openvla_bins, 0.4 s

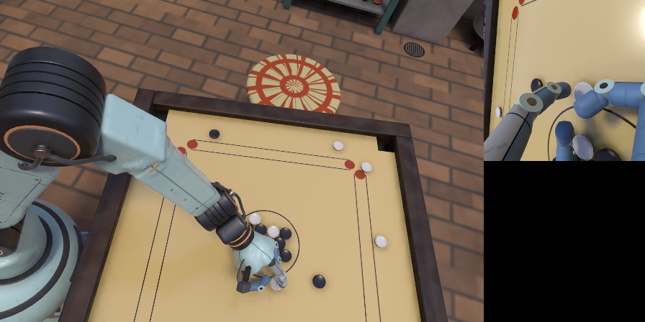R 87 272 733, 57 73 38, -59 3 81, 10, tips 0 0 147, 17 9 109, -16 10 108. Base. Camera 800, 8 -49 -87

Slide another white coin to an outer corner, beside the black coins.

128 132 134 128 128 128 18 128 128 128 128 128 128 128 128 128 128 128 128
